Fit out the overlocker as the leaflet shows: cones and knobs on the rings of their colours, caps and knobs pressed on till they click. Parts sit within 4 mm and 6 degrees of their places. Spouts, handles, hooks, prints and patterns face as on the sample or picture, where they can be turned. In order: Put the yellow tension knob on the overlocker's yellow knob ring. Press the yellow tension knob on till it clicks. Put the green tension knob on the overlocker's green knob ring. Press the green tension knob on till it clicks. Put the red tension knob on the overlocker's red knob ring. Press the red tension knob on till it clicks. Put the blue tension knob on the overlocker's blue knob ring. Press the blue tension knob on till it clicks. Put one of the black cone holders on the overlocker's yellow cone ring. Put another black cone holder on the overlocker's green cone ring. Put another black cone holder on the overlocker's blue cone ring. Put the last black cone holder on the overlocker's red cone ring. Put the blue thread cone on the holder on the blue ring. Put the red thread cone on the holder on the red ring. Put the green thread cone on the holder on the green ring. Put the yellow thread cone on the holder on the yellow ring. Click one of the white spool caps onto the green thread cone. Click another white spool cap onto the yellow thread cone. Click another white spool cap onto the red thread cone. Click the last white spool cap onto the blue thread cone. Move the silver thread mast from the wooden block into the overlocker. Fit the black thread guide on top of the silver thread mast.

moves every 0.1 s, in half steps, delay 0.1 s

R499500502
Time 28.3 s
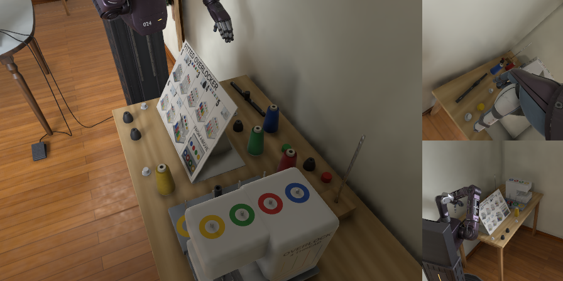C546 R508634526500600500560500420081t513490603i518589604m503590605r489590602l476588586e438564515

hold
Ri501500500r500491501l500498501
Rm501500500r500464495l502480506
Ri502500500m502500500r502447473l505455497
Rr502457456l506449473
Rl503468461
Rl502490471
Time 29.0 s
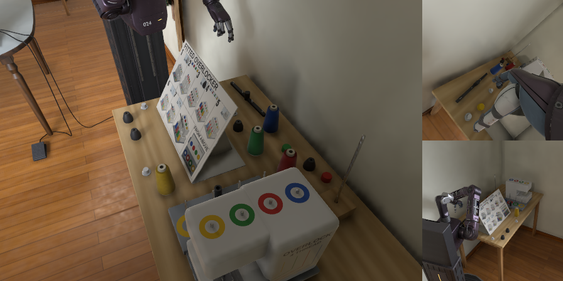C546 R508634526500600500560500420081t513490603i520589604m505590605r491536577l481542582e438564515

Rl500500486
Rr500501496
Rl500501497 E490504
E466513
Rr500500499 E433526
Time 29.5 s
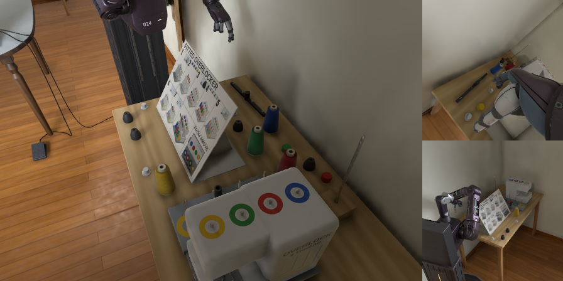C546 R508634526500600500560500420081t513489603i520589604m505590605r491534557l482533551e438564515

E402538
E383546
E382546
E399539
E430527
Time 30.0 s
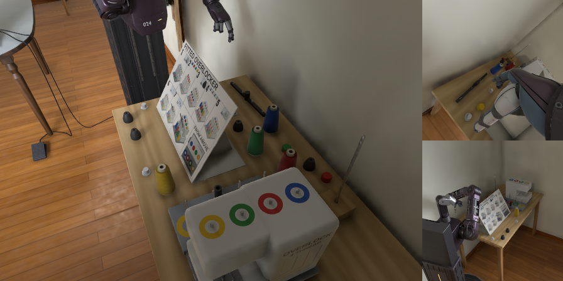C546 R508634526500600500560500420081t513489603i520589604m505590605r491534556l482533550e438564515

hold
hold
hold
hold
hold
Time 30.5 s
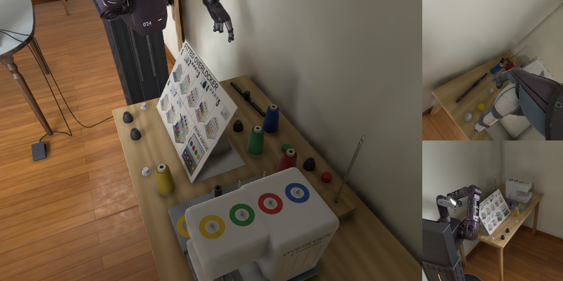C546 R508634526500600500560500420081t513489603i520589604m505590605r491534556l482533550e438564515

hold
R500496498500502500500t500501500i500499500m500499500
R498484484500508500500t500512501i500485501m500488500e495504489
R496470466500518500500t500511501e491510478
R494464450500524500500t500514501i500488500m500488500e486502485
R496466446500526500500t500511500m500489500e487492497
R496482458498524500500t500506500i500495500m500495500e496496499
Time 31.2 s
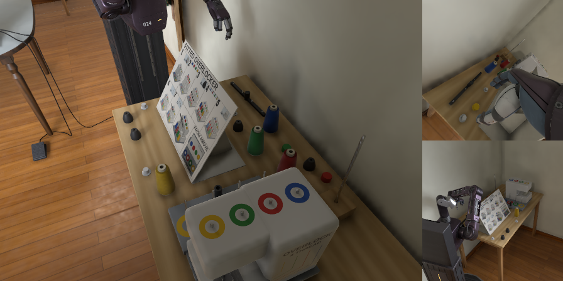C546 R507629519500600500551500414062t513501605i520574605m505578605r491534556l482533550e436564512

R495504470498522500500t500504500m500495500e504510493
R493532471500526500500t500511499i500494500m500495499r500500499l501500499e513524487
R490552467500532500500t500501500i500499500m500499500l501500500e518536479
R489568463500534500500t500499500m500499500e523548474
R489580462498534500500m500501500e525556476
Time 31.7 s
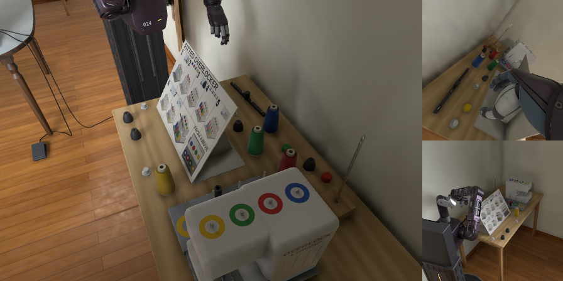C546 R505634509500600500527500404044t513512604i520568605m505569605r491534555l482533550e438570507

R488592466498530500500e528560477
R490600474500524500500e528564479
R494604481500518500500e526568481
R495606487500512500500e525576482
R496602493498508500500e521580483
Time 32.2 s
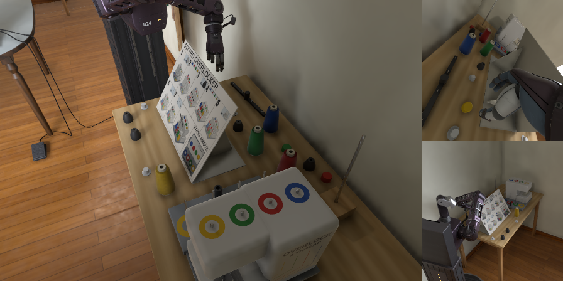C546 R503656501500600500506500400047t513510605i520569605m505569605r491534555l482533550e444583503

R497596497e518576488
R500578500500502500500e513562493
R500556502e507548494
R499532502
R498514500
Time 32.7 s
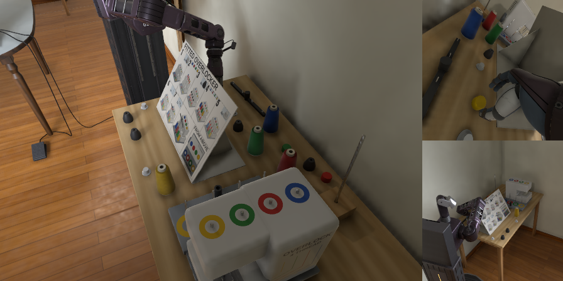C546 R503678500500600500502500400047t513510605i520569605m505569605r491534555l482533550e448601500

hold
hold
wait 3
R499498504
hold
hold
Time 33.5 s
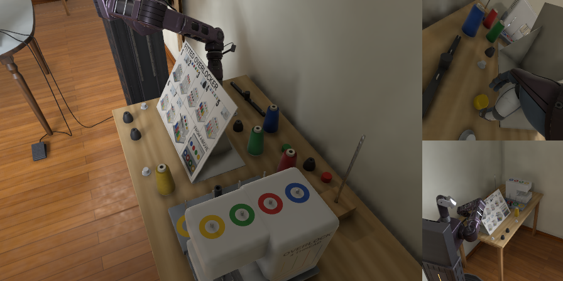C546 R503680500500600500502500400047t513510605i520569605m505569605r491534555l482533550e448602500

hold
R500514502
R499528502498502499500
R499532502e504530499
R499526502e501528498
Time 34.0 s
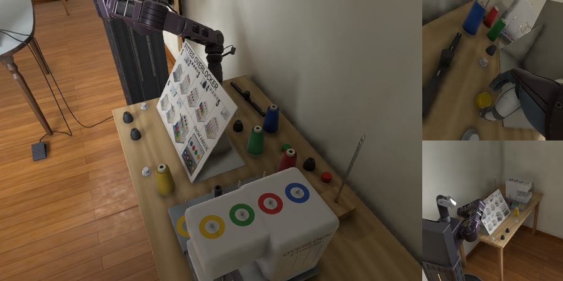C546 R503684500500600499501499400047t513510605i520569605m505569605r491534555l482533550e449606500

R500516502
R500508502
hold
hold
hold
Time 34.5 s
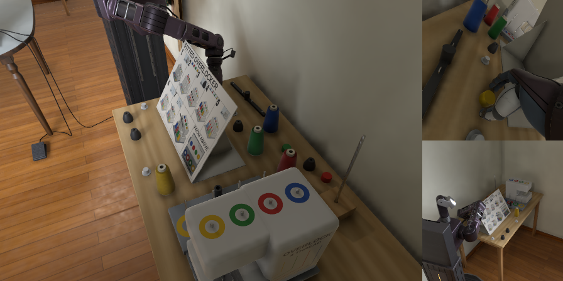C546 R503686500501600499501499400047t513510605i520569605m505569605r491534555l482533550e449608500

R499502502
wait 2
R498504500t500505500i500495500m500495500
R498506500
Rt500505500i500495500m500495500
Rt500504500i500495500m500495500
Rt500504500i500495500m500496500
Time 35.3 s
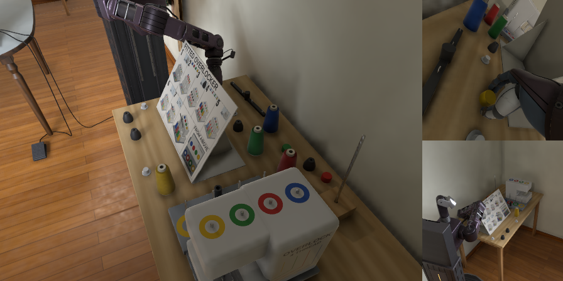C546 R502687500501600499501499400038t513514605i520564605m505565605r491534555l482533550e449609500

Rt500504500i500495500m500495500
Rt500504500i500495500m500496500
Rt500504500i500495500m500496500
Rt500500499i500499500m500496500
Ri500501500m500495500
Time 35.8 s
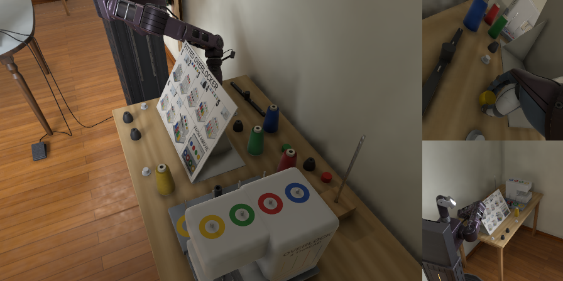C546 R502687500501600499501499400027t513518605i520558606m505558605r491534555l482533550e449609500

Rt500508498i500496499m500498499
Rt501516497i499492498m500497498r500500498l500500498
R499496502t501513498i499494498
R499488502t501512498i499493499m500495499r500500497
R500472500t501512497i499492498m500495498l501500498
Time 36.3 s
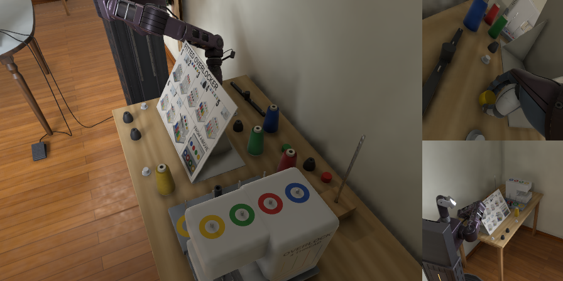C546 R502687500501600499501499400025t513520604i520557605m505557605r491534554l482533548e449608500

R500456500r500500498e494462499
R500434502r500500498l500500498e495442505
R500416502r500500498l500500498e489428507
R498400500e484418510
R496392499r500500498l500501498e476412514
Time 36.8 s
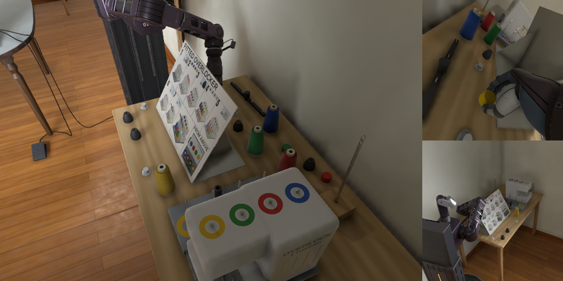C546 R502674500501600499501499400025t512519604i520557605m505557605r492533551l482533546e447597500

R493386497e471410517
R491386496t502514497r500501498e468414520
R488386493500500502500l500501499e465412527
R484388491e462408538
R479390489m500495498r500501499e456408547
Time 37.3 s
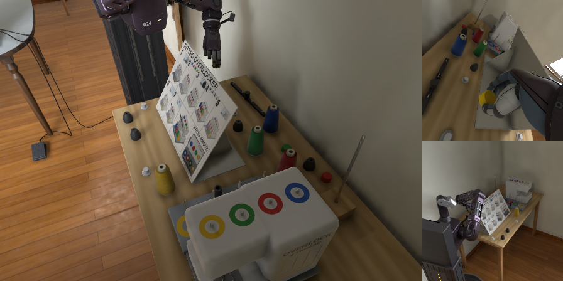C546 R500645499500600499501499400025t513520604i520557605m505557605r492534548l482535544e440575505

R472392486e449416547
R458396479e439430531
R444408470e429442521
R427434460500502500500e419456505
R415458452e412470486
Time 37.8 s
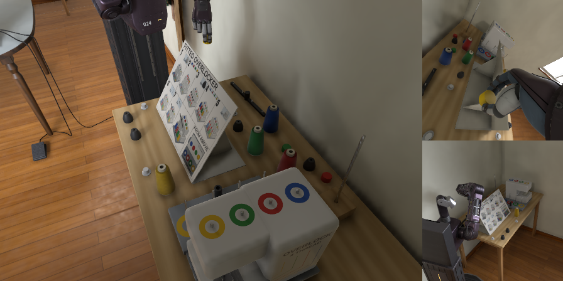C546 R489617492500600499501499400025t513520604i520557605m505557604r492535547l482535543e421553514

R407484446t502516496i498490497m500493498r500501499e409484472
R402498443t502518496e406494468
R401506445e404506465
R403508445500498502500e401516462
R403512445
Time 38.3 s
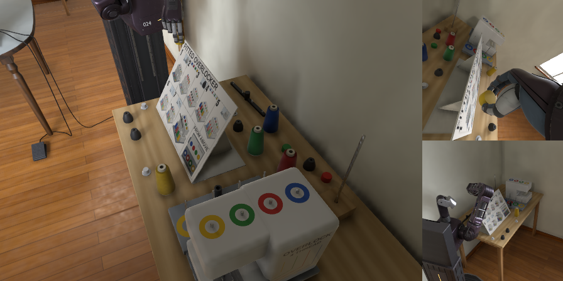C546 R465614478500600500501500400024t513520605i520557605m505557605r492536547l482535543e396552506

R405512446
R404516449498500500500
R404520449
R404526450e399560474
R407532454e404572477
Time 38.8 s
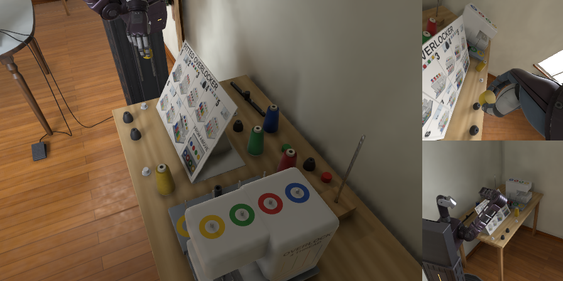C546 R442618465500600500502500400024t513520605i520557605m505557605r492536547l482535543e376559501

R412548457e408586476
R420562463e419598478
R431580469e429602479
R445592476e444604482
R463598484e464590486
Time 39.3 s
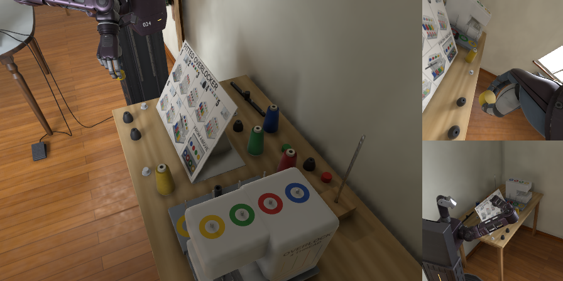C546 R420632454500600499502499400024t513520605i520557605m505557605r492536547l482535543e354581495

R475600489t501512497i499492498m500495498e477576489
R486586495e486554493
R494564501e496540493
R499536502
hold
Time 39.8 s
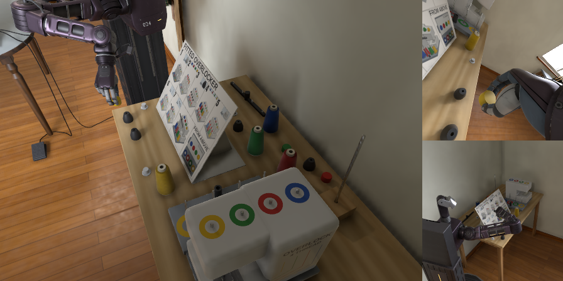C546 R414655452500600499501499400025t513520605i520557605m505557605r492536547l482535543e348599492

hold
R502498501
hold
R502494501
R500484502e499486502
R500468502e498472500
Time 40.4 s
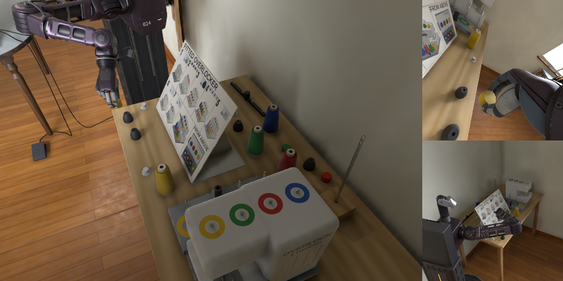C546 R414656451500600499501499400025t513520605i520557605m505557605r492536547l482535543e348599492

R502454501e498460500
R502444501e498454500
R500446502e498454500
R500450502e498454500
R500452502e498452500
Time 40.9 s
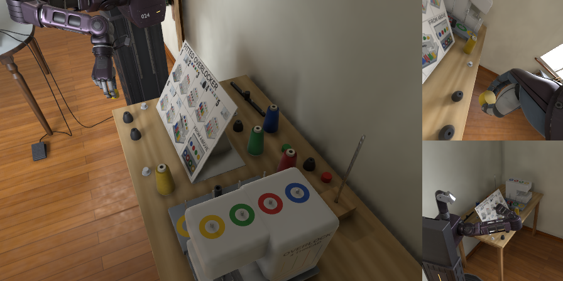C546 R414644451500600499501499400025t513520605i520557605m505557605r492536547l482535543e348589492

R502452501e500452500
R502452501e500454500
R502456501e500456500
R500464502e500458500
R500480502e500472500
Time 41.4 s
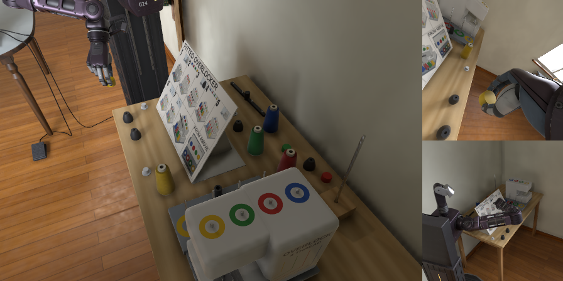C546 R414632451500600499501499400025t513520605i520557605m505557605r492536547l482535543e348575492

hold
hold
hold
hold
hold
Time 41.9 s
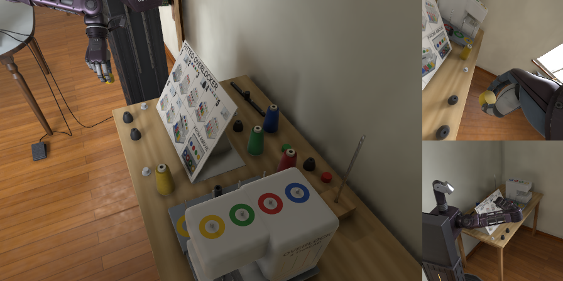C546 R414630451500600499501499400025t513520605i520557605m505557605r492536547l482535543e348573492

B499498502
B497492507
B494483514
B492475521
B489467527
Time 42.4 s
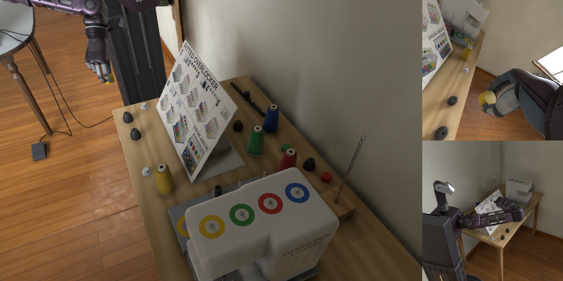C546 R414630450500600499504499400025t513520605i520557605m505557605r492536547l482535543e347574489

B487461533
B485454538
B484450542
B483446545
B483443548
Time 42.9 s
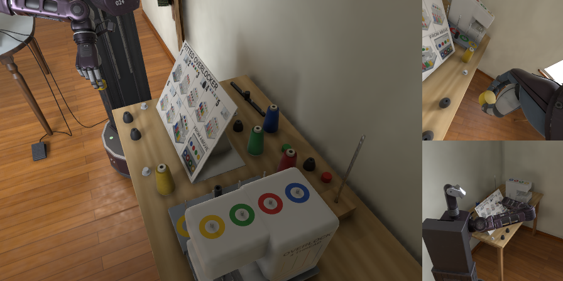C546 R409630442500600499518499402025t513520605i520557605m505557605r492536547l482535543e339574473

B483442548
B482441549
B482442548
B482444547
B484448544
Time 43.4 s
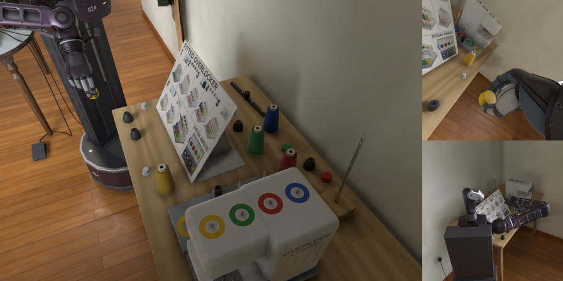C546 R406630431500600499536499407025t513520605i520557605m505557605r492536547l482535543e331573448

B485453540
B487458535
B488465530
B490471524
B493479517
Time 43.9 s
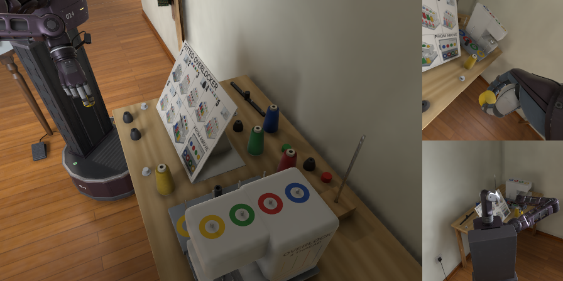C546 R405630422500600499549499413025t513520605i520557605m505557605r492536547l482535543e329573428

B496487510
Rt500512497i500493498m499496499 B499495504
B500497503
B501493506
B502486511
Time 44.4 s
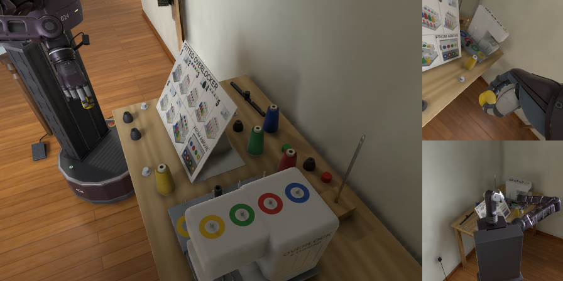C546 R406630421500600499552499414025t512520604i521557605m504557605r492536547l482535543e329573422

R497502495500500500500 B503480515
B503475519
B504471523
B505466527
Rt502512497i499492498 B505461531
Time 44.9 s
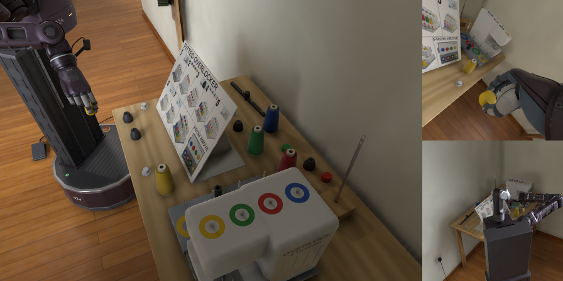C546 R411630412501600499557499418025t512520604i521557605m504557605r492536547l482535543e333574411

B506457534
B507453537
B508450539
R502500501 B508448541
B509445544
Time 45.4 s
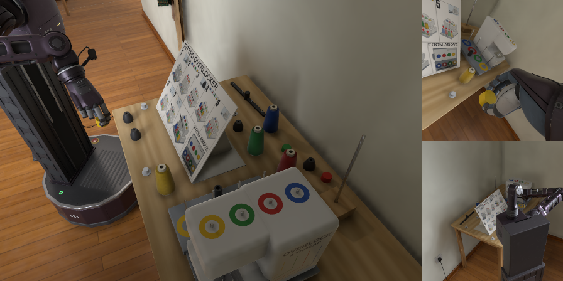C546 R424630398501600499569499428024t512520604i521557605m504557605r492536547l482535543e349574382

Rt503513497i498492498m500495498 B509441546
B509441546
Ri498491498 B510439548
Rt502514497 B510438549
B510439548
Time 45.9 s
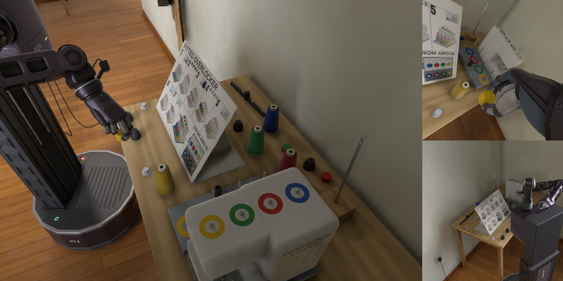C546 R440630385501600499580499440024t513520604i521557605m504557605r492536547l482535543e366573360

Rt501515496 B510439548
Ri498490497m501495498 B510441547
B510441546
Rt501515496i498489497m500494498 B509443544
B508445543
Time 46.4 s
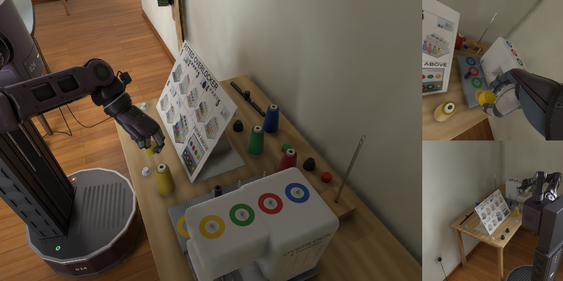C546 R461630373501600499590499456024t513520604i520557605m505557604r492536547l482535543e392573335

Rt501512497i499492498m500496499 B508448542
B508452538
B507454536
B506458533
B505463529
